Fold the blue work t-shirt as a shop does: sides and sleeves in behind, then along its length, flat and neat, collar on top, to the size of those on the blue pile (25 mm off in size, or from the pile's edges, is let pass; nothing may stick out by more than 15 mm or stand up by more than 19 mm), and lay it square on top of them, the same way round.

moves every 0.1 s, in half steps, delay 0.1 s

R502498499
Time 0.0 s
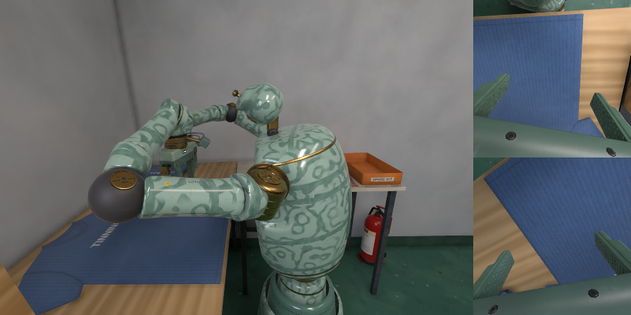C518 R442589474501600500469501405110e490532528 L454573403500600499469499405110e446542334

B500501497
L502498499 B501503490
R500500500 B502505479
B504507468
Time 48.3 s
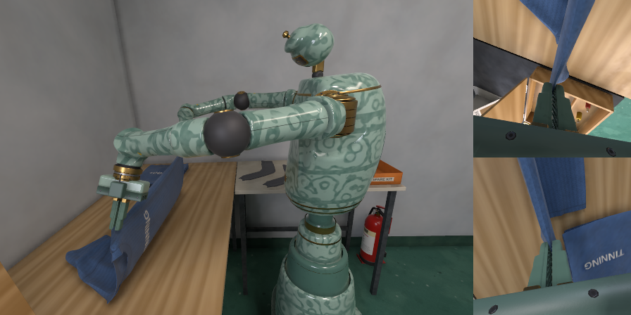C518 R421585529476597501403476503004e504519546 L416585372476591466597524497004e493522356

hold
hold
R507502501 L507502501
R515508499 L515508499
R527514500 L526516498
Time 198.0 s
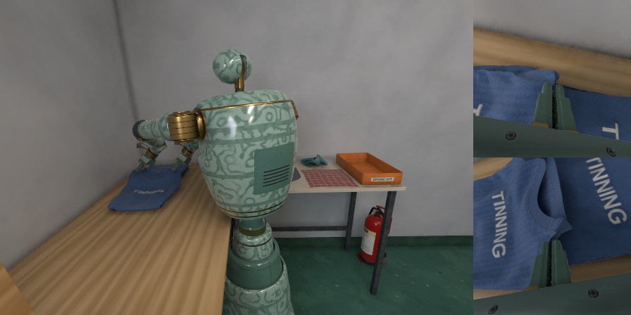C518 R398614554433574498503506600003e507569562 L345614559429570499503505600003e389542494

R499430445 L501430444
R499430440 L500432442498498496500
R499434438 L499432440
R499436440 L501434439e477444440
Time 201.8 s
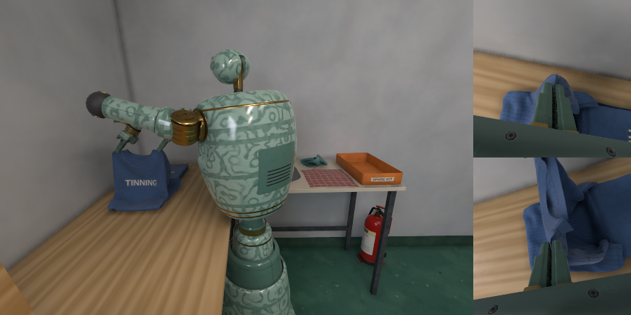C518 R397574515433574496503509600003e488551561 L344574519433574496503509600003e377511451

R517498530500508500500 L517498547500508500500 B500500521
R516498532500508500500 L518498549500508500500 B500500522
R517498534500508500500 L519498551500510500500 B500500522
R518500536500510500500 L519498553500510500500 B500500523
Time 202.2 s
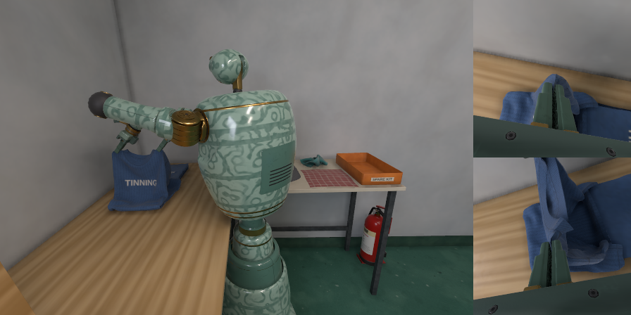C518 R397574515433574495503509600003e486552564 L344574519433574495503509600003e379511451

R520498535502510499500 L519498553500510500500e511496541 B500500524
R519498538502510499500 L519498556501510502500 B500500525
R519498538500510500500e521508521 L519498556501510502500 B499500525
R519500539500510500500 L521500556500510500500 B499500525
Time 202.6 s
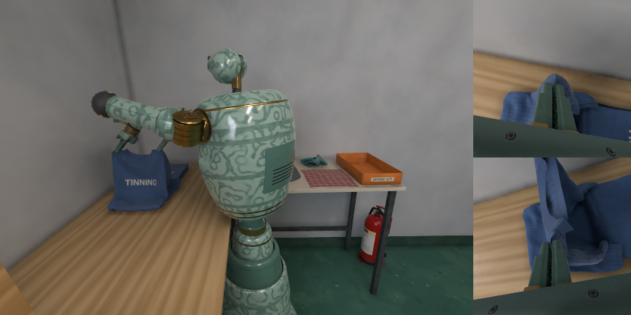C518 R397574515433574496503508600003e483551567 L344574519433574495503509600003e382511451

R521500539500510500500 L522498558500510500500 B500500525
R519498539500510500500 L520496559500512500500 B500500526
R519500539500510500500 L520498559500512500500 B500500526
R519498539500510500500 L521498556502510499500 B500500526
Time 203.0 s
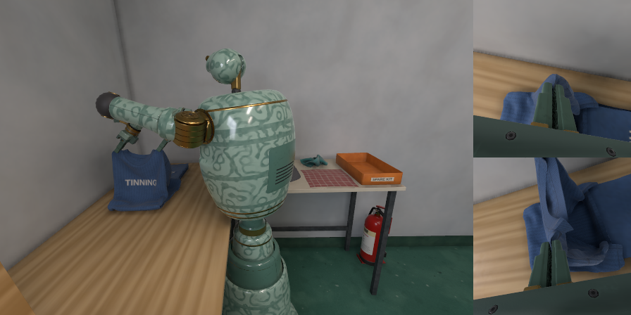C518 R397574515433574495503509600003e480552569 L344574519433574495503509600003e385512451

R521498539500510500500 L521498556503510501500 B500500525
R519498538500510500500 L519498557501510502500 B500500525
R519500538500510500500 L519498557500510500500 B500500525
R519500538500510500500 L521498556500510500500 B500500525
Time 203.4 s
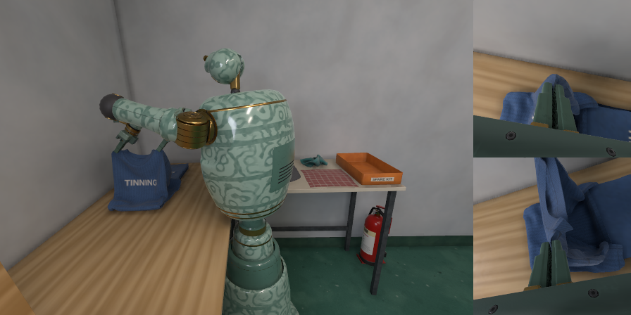C518 R397574515433574495503509600003e476552572 L344574519433574496503509600003e389514451

R519500538500510500500 L520498555501510502500 B500500525
R518498536502510499500 L520498555501510502500 B500500524
R518498536502510499500 L519500551500510500500 B500500523
R517498534500510500500 L518500549500510500500 B500500522
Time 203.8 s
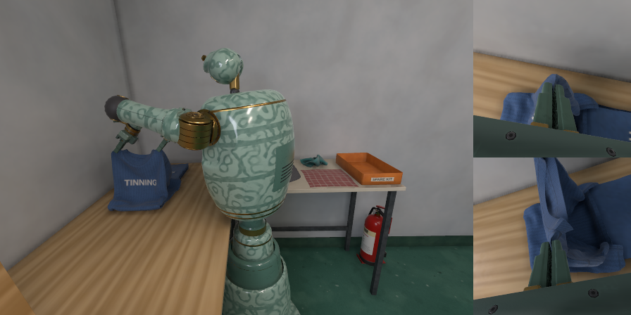C518 R397574515433574495503509600003e473552575 L344574519433574495503509600003e393516451

R518500531500508500500 L517498547500510500500 B500500521
R515500530500508500500 L517498547500508500500 B500500521
R516500528500508500500e517506516 L516498546500508500500 B500500520
R514498529500508500500 L514498542501508502500 B500500519
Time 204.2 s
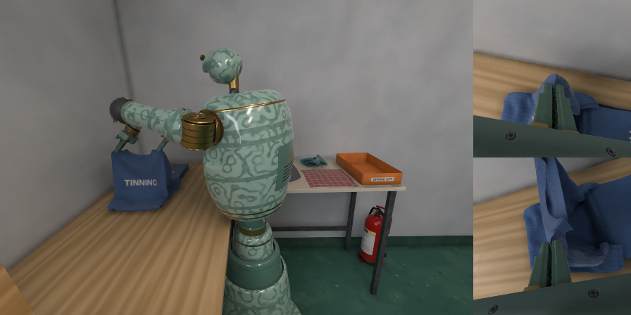C518 R397574514433574496503509600003e470551577 L344574519433574495503509600003e397517451

R513498527500506500500 L514498538501508502500 B500500517
R512498525500506500500 L512498534500506500500 B500500516
R512500521500506500500 L512498534500506500500 B500500515
R510498520500506500500 L511498530500506500500 B500500513
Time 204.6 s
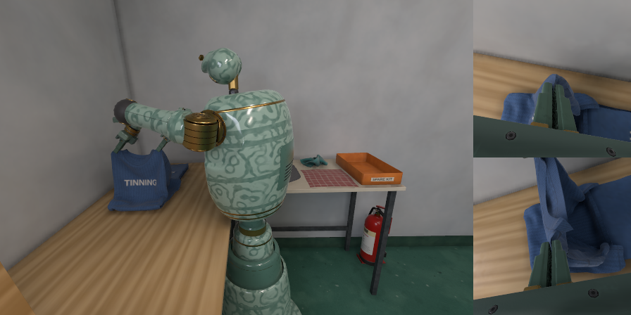C518 R397574514433574495503509600003e467552578 L344574519433574495503509600003e400519452

R509498518500506500500 L511498526 B500500512
R508498516 L510500524500504500500 B500500511
R509500513500504500500 L508498521501504502500 B500500509
R505500511 L506498517 B500500507
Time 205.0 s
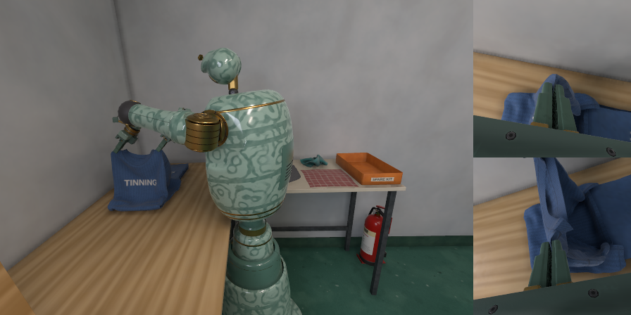C518 R396574514433574495503509600003e465551579 L344574519433574495503509600003e403520452

R504500509 L504498513500502500500 B500500506
R504498507500502500500 L504498509500502500500 B500500505
R504498504 L503498505 B500500503
L502498504
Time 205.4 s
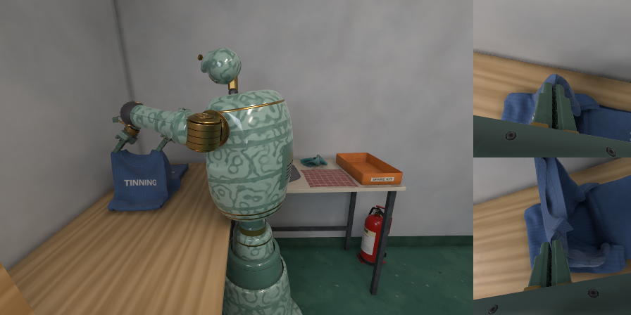C518 R396574514433574495503509600003e465551580 L344574519433574495503509600003e404521453

hold
hold
hold
hold
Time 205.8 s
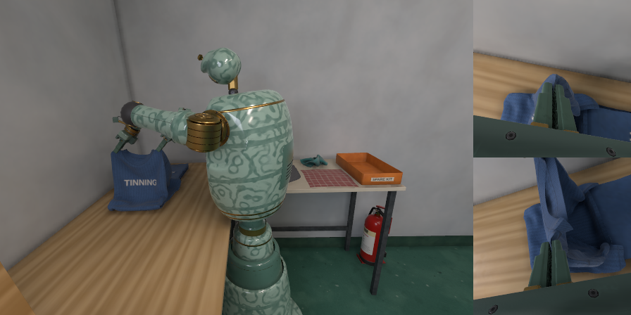C518 R397574514433574495503509600003e465551580 L344574519433574495503509600003e404521453

R502494490 L502492490
R501486479 L501486479
R500478464 L500476464502500499500
R500472451 L499472449
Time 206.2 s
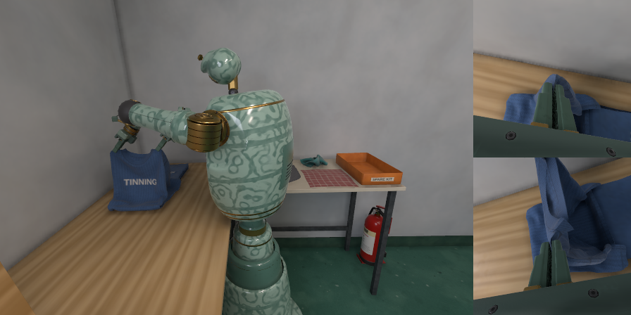C518 R397572512433574495503509600003e463550579 L344572516433574495503509600003e403519451

R499468436503500501500 L501468435501500497500
R499468425 L502468423501500497500
R499472420502500499500 L500472420503500496500
R499478420502500499500 L500480420
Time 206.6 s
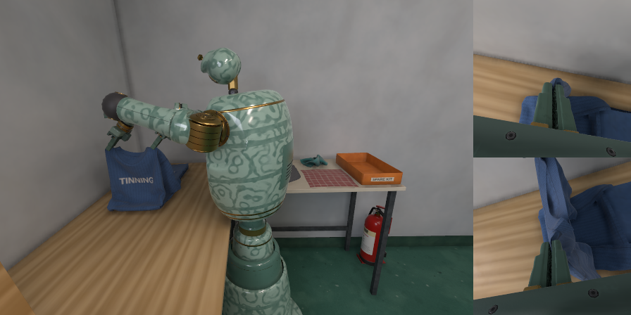C518 R396566498433574496503508600003e454544569 L344566502434575496503508600003e399512436

R499488420 L500488420500500496500
R499494420503500501500e466486427 L500494420500500496500
R500502420e470492426 L500502418503500496500
R500508420503500501500e474496426 L500510418
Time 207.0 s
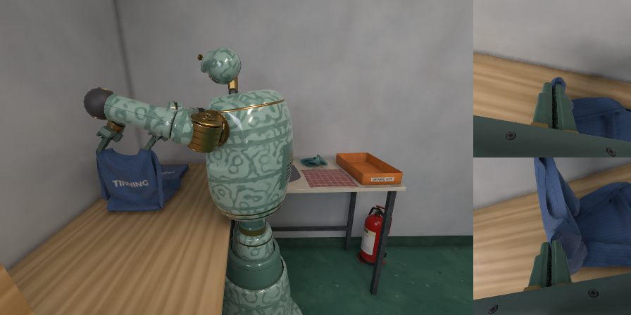C518 R395564482433574498503506600003e446538555 L343564486436576497504506600003e397509419

R499516420 L500518418502498499500
R499522422503500501500 L499520422502498499500
R499524431 L500524428
R500524442 L500524442502500499500
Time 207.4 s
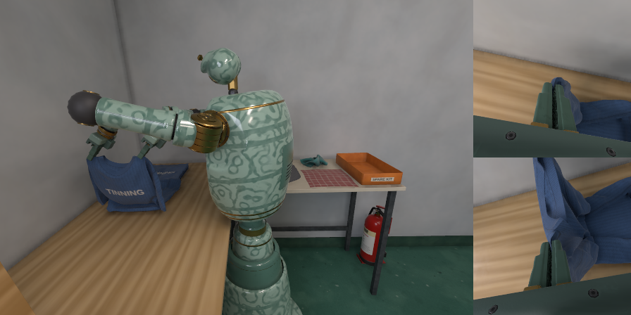C518 R395568465433574499503504600003e441537539 L343568469436577499503505600003e397510402

R500520460502500499500 L499520458502500499500
R500514473 L500514473
R502506486 L502506486
hold
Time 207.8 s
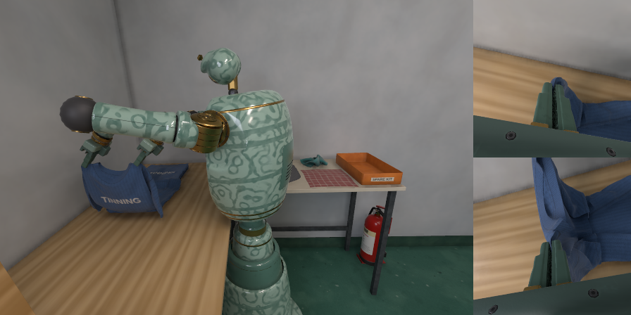C518 R395572457433575500504503600003e440539529 L342572461437577499503503600003e398513393

hold
R501498502
hold
hold
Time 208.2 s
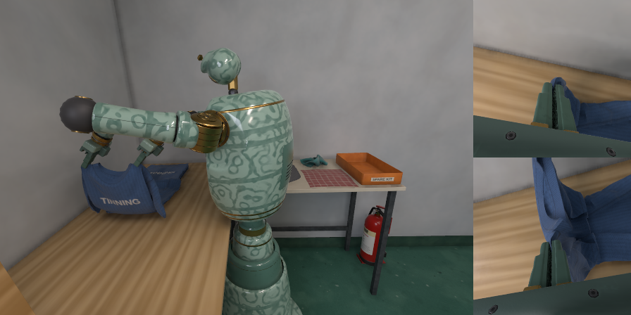C518 R395572457433574500503503600003e440539528 L342572460437577499503504600003e399514392

hold
hold
hold
R500498500
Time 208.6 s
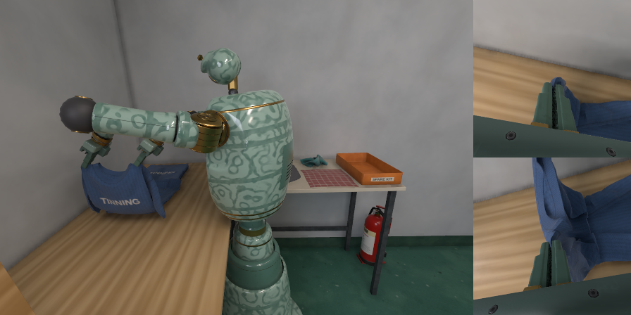C518 R395572457433574500503503600003e440539529 L342572460437577499503504600003e399514392

hold
hold
R503498501
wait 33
L501500502
R502498504 L501500506 B500500502
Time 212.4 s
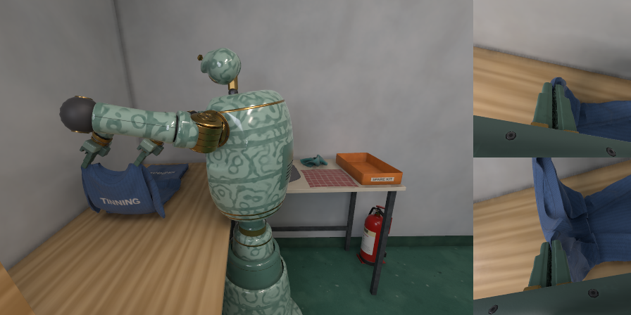C518 R395572457433574500503503600003e440539529 L342572460437577499503504600003e399514392

R502498508 L501498511500502500500 B500501504
R502498513500502500500 L501498515 B500502506
R501500515500504500500 L501498520500504500500 B500502507
R502500517500504500500 L502500526 B500502509
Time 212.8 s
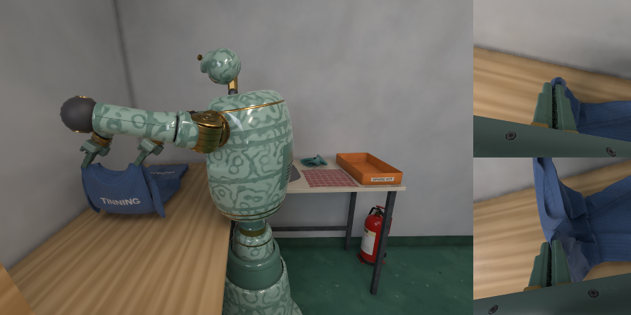C518 R395571457433574500503503600003e439539529 L342572461437577499503504600003e399514392

R502498521500504500500 L504498531500504500500 B499502510
R502498526500506500500 L503498534502504499500 B499503512
R503498528500506500500 L503496537502506499500 B500504513
R503500532500506500500e503504523 L502498541500506500500 B500504515
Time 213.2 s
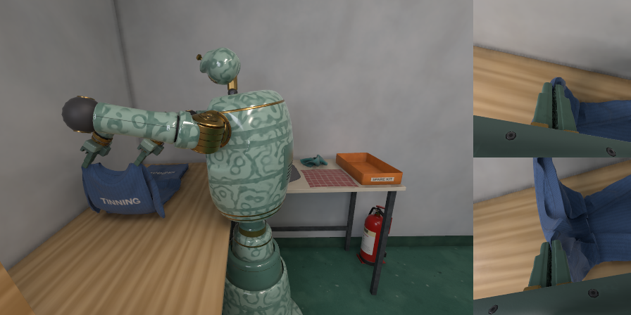C518 R395571457433574500503504600003e437538529 L342572461437578499503503600003e399514393

R502500535500506500500 L501500547500508500500 B500504516
R503500538500508500500 L503498552501508502500 B499504518
R503498538501508502500 L504496554501508502500 B499505519
R502498541500508500500 L503498556500508500500 B499505520
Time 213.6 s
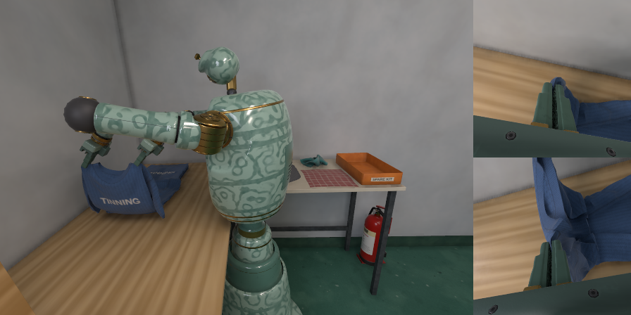C518 R395572458433574500503504600003e434538530 L342572461437578500503503600003e400514393

R503498543500508500500 L502500559500508500500 B500506521
R503500547500510500500 L504500563500510500500 B500506522
R502500550502510499500 L506498566500510500500 B499506523
R504498549502510499500 L506496566501510502500 B499506524
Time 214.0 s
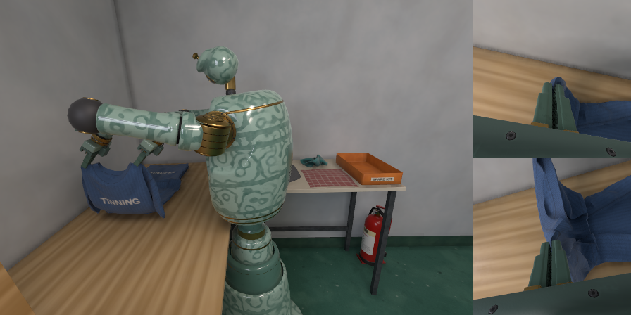C518 R395572458433574500504504600003e430537530 L342572461437578500504503600003e402515394

R504496549500510500500e505498538 L505498569501510502500 B499506525
R504498549500510500500 L503498570500510500500e496502555 B499506525
R503500552500510500500 L502500572500510500500e499498556 B499506525
R504498554500510500500 L504496572501510502500 B499506525
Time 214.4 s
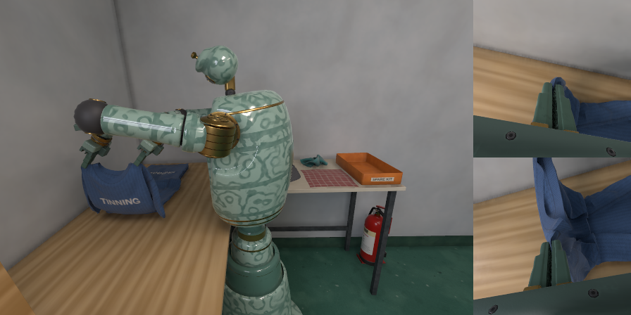C518 R395572457433574500503503600003e426536530 L342572461437578499503503600003e405516395

R504500554500512500500 L506498571501510502500 B499507526
R504500554500512500500 L506498571500512500500 B499507526
R503498552502510499500 L504498572500512500500 B500506525
R503498552502510499500 L503498570500510500500 B500506525
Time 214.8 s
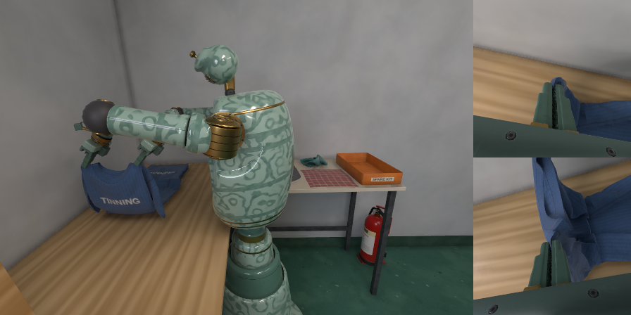C518 R395572457433574499503504600003e421534529 L342572461437578500504503600003e409516396

R504498554500510500500 L504498572500510500500 B499506525
R503500552500510500500e510498542 L505498569501510502500 B499506525
R505500547500510500500e509498540 L506498566501510502500 B499506524
R503500547500510500500e509494536 L503500565500510500500 B499506523
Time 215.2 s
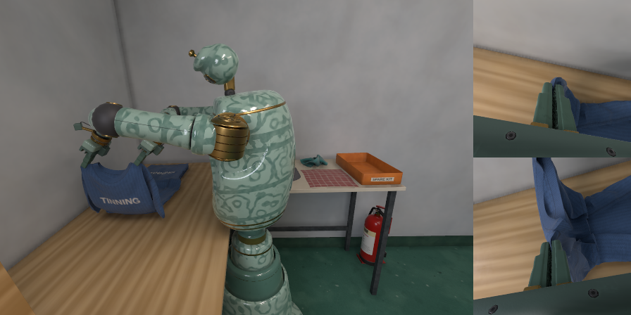C518 R395572458433574499503504600003e418532529 L342572461437578500504503600003e413518399

R502498546500510500500e509492536 L502500564500508500500 B499506522
R502498546502510499500 L505498560501508502500 B500506521
R503498543502508499500 L505496555501508502500 B500505520
R503500538500508500500 L503498552500508500500 B499505519
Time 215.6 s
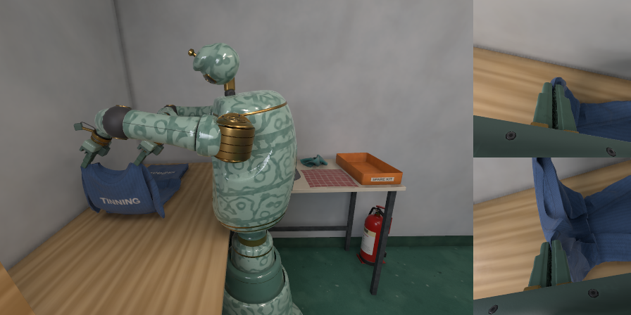C518 R395571458433574500504503600003e415530528 L342572461437578500503503600003e418521401

R503500537500508500500 L502500550500508500500 B499505518
R503498534500506500500 L503500547500508500500 B500504517
R503498530500506500500 L502498541500506500500 B500503516
R502500530500506500500 L502498539500506500500 B500503514
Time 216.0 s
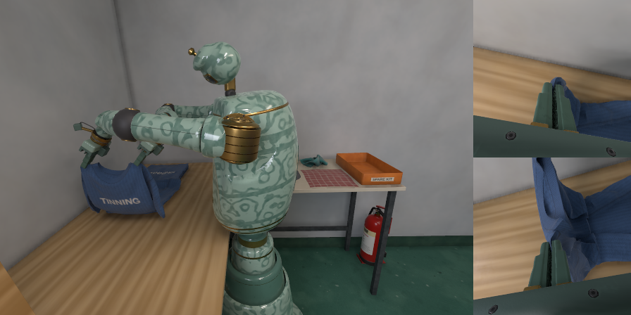C518 R395571457433574499503504600003e412529528 L342572461437578500504503600003e422523404

R503500528500506500500 L503498537501504502500 B499503512
R502498521 L503498530501504502500 B499503510
R502498517500504500500 L503500525 B500503509
R503498514 L501498520500502500500 B500502508
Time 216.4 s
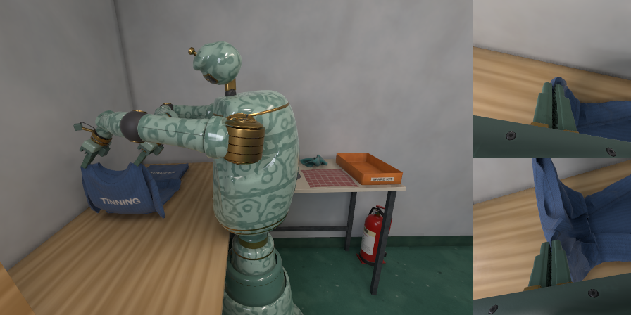C518 R395572458433574499503504600003e411528528 L343572461437578500503503600003e426525407

R501500511 L499500516500502500500 B500501506
R502500508500502500500 L501498511e503518510 B500501504
R503498505 L503498505e500522500
Le499516498
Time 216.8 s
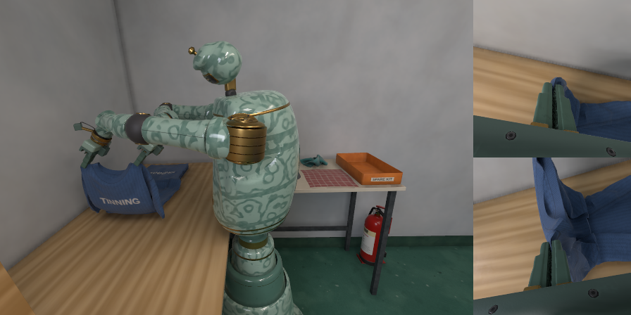C518 R395572458433574499503504600003e410528527 L342572461437578500503503600003e428527409

hold
hold
hold
hold
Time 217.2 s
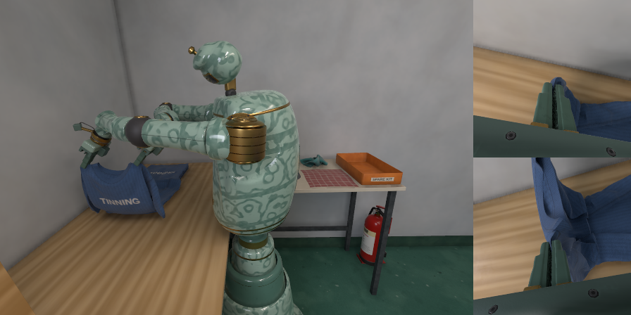C518 R395572458433574500503504600003e411528527 L342572461437578499503503600003e428529409

hold
R501504493 L501504493
R501512484 L502512481
R500524469503500501500 L501524466502500499500
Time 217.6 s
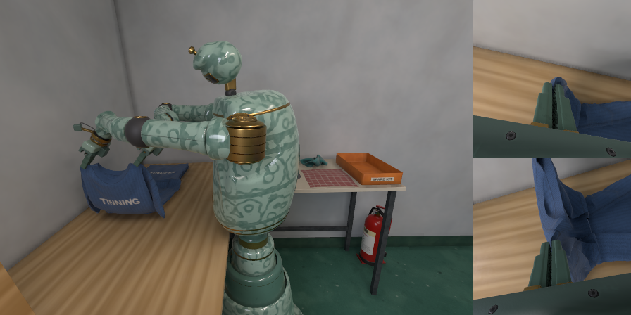C518 R395572457433575499503504600003e410528527 L342572460437578499503503600003e428529408

R498532456 L501532457
R498542447 L500542446503500496500
R499550440502500499500 L499550440
R500556437503500501500 L499556436503500496500
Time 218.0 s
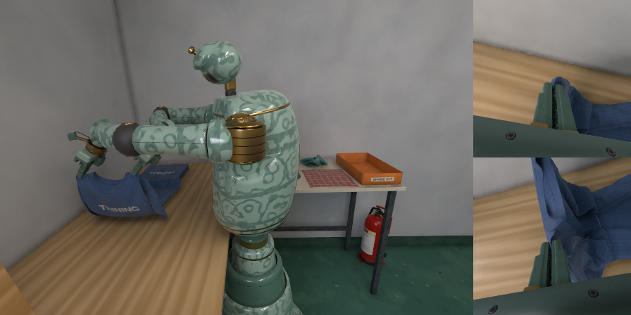C518 R395580448433574501504502600003e408531517 L342580451438579501503502600003e425532397

R499558436503498501500 L499556436503500496500
R500558437503498501500e502554437 L500558437
R499558440 L501560439501500497500
R500560442 L501560439500500496500
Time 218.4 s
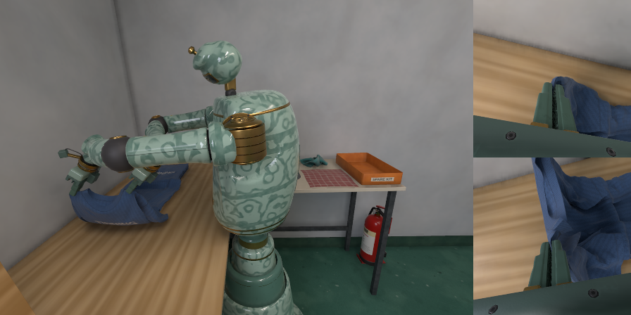C518 R394592434433574502503500600003e407540502 L342592438440580502503500600003e423538384

R498562443 L502562441
R499564445 L501564444499500498500
R499564445 L499564445499500498500
R499564445 L499564445498500496500
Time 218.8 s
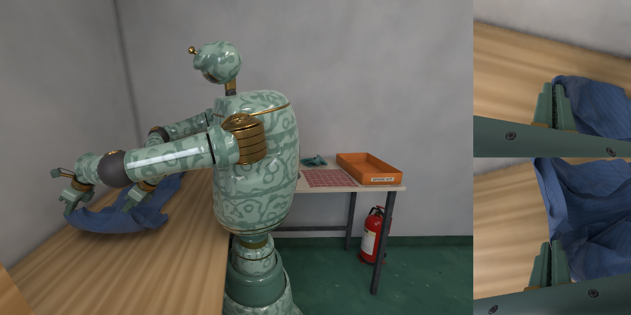C518 R394605422433574503503500600003e409551491 L341606426441581502503500600003e425545375

R499564445 L501564444498500496500
R500566446496500500500 L501564444498500496500
R500566446 L501564444496500497500
R500566446493498499500 L499564445494500496500
